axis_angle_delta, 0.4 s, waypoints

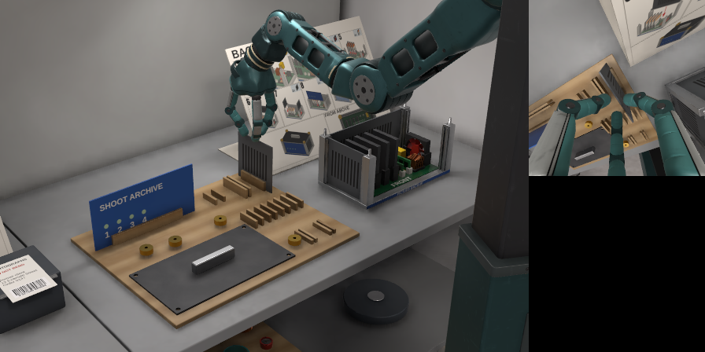R 561 295 138, 0 0 -100, -51 -86 0, 24, tips 0 -20 153, 18 10 153, -17 10 153. Base. Camera -926 557 816, 87 -17 -46, -19 -98 -1

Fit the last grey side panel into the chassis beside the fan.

position: -0.1 -0.1 -2.5; rotation: 0.23 -0.96 0.15 0.1; gripper: 0.0; thumb: 0.0 1.3 -0.6; index: -1.6 -0.9 -0.9; middle: 1.6 -0.9 -0.9
